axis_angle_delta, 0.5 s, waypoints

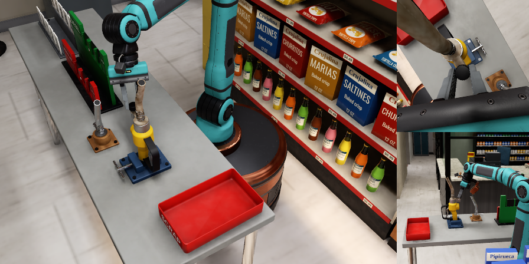R 419 411 1036, 0 35 -94, 100 0 0, 26. Camera 414 1374 1789, -14 -72 -68, -98 20 -1

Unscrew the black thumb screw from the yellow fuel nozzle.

position: 0.0 0.2 0.0; rotation: 0.00 0.00 1.00 64.3; gripper: 1.7
